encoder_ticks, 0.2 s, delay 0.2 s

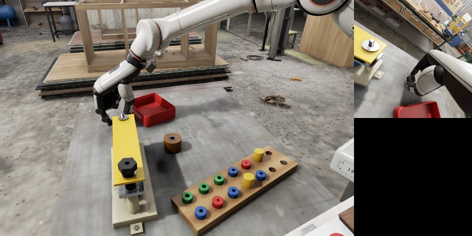R joints 52 50 62 16 42 -55, 615 -586 886, 1 0 -100, 90 -43 1, 10, tips 22 44 176, 22 89 178, 9 61 96, -14 57 86, -30 57 77. Torso joints 477. Base. Camera 815 68 1284, -48 -71 -52, -83 56 -1
2642,2614,2759,2231,2529,1422,10,22,44,176,22,89,178,9,61,96,-14,57,86,-30,57,77,477,0,0,2048

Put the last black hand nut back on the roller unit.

2642,2609,2752,2221,2542,1428,0,23,56,173,24,78,174,9,61,91,-15,59,81,-30,59,73,477,0,0,2048
